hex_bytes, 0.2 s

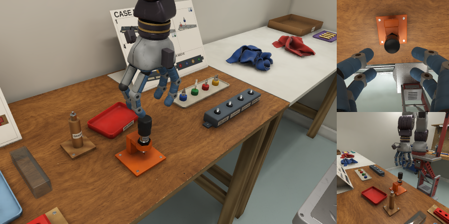R -17 308 482, -1 100 0, 75 1 66, 56, tips 18 -36 147, 18 36 147, -18 36 147, -18 -36 147. Camera 500, 4 57 82, 100 -8 0

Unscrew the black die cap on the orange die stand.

81E8008457FB8029E48E880080D80080080080080080080080080F800
